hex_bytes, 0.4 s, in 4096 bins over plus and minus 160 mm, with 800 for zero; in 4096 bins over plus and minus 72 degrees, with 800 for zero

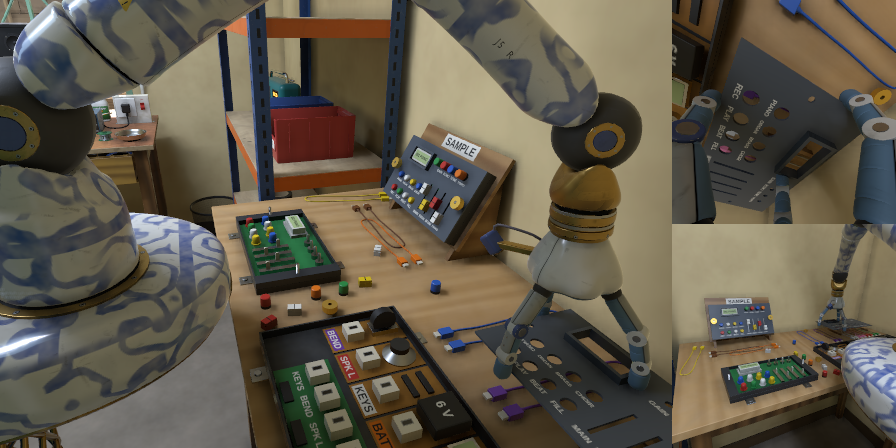R 267 347 394, 8 100 -6, 94 -6 33, 138, tips 0 -80 147, 67 35 147, -67 36 146. Base. Camera 426, 1 43 90, 100 -1 0

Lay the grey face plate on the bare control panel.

CA361C786800800800212800800800800800800800800800800800800
